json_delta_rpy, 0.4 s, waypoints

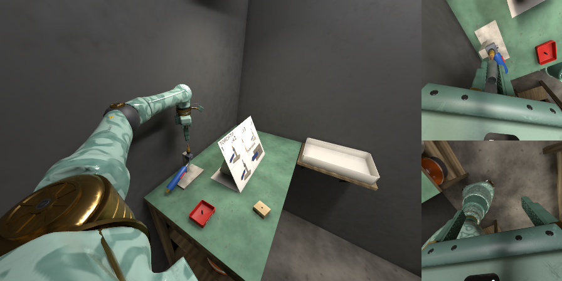R 314 -266 1237, 0 0 -100, 0 -100 0, 110. L 438 634 1132, 1 -1 -100, -43 -90 0, 20. Base. Head 48 31. Camera 95 67 1504, 57 63 -52, 74 -67 0

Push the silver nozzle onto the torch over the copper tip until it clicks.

{"right": {"position": {"x": 0.0, "y": -0.4, "z": -0.6}}, "left": {"position": {"x": 0.0, "y": 0.0, "z": -45.0}, "rotation": {"roll": -0.3, "pitch": -0.4, "yaw": 0.0}, "grip": 0.00}, "base": {"forward": 0.1, "left": 0.3, "turn_left": 0.0}}
